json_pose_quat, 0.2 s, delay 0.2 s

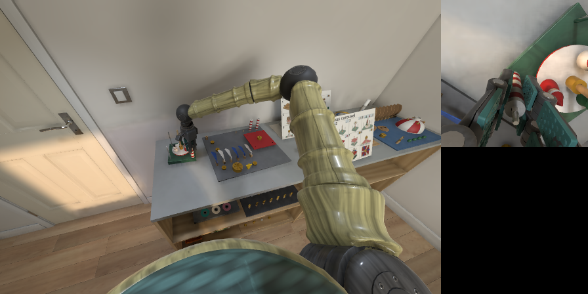R 781 -91 899, 2 1 -100, 94 34 2, 16. Base. Head -21 42. Camera 128 -30 1488, 69 -26 -68, -35 -94 0
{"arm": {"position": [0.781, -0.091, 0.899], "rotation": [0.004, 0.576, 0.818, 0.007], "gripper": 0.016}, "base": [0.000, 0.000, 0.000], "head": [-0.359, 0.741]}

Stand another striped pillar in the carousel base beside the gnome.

{"arm": {"position": [0.782, -0.091, 0.897], "gripper": 0.030}}
